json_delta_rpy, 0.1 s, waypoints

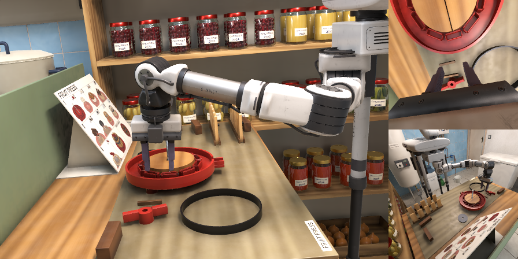R 757 191 107, 5 -12 -99, -100 2 -6, 46. Base. Camera 668 1052 432, 0 -96 -27, -100 2 -8

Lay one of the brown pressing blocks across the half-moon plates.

{"arm": {"position": {"x": 40.4, "y": 74.8, "z": -5.6}, "rotation": {"roll": 1.6, "pitch": 0.4, "yaw": -0.3}}, "base": {"forward": 0.0, "left": -0.1, "turn_left": 0.0}}
